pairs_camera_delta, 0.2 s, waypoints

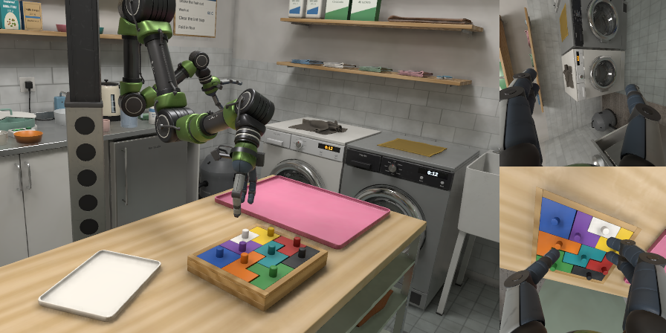R -19 90 1035, -6 95 29, 23 -27 93, 69, tips 0 -44 146, 12 43 146, -12 43 147. L -87 -324 1984, 74 34 58, -44 90 4, 126, tips 0 75 145, 12 -74 147, -12 -74 147. Base. Camera 548, 7 -95 -29

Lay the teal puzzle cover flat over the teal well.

R: position x=-28 y=-15 z=+6 rotation rx=-0.3 ry=-0.1 rz=+0.2 grip=+1 thumb thumb_x=+0 thumb_y=+0 thumb_z=+0 index index_x=+0 index_y=+1 index_z=+0 middle middle_x=+0 middle_y=+1 middle_z=+0 | L: position x=+1 y=+0 z=+0 | base forward=+0 left=+0 turn_left=+0.0
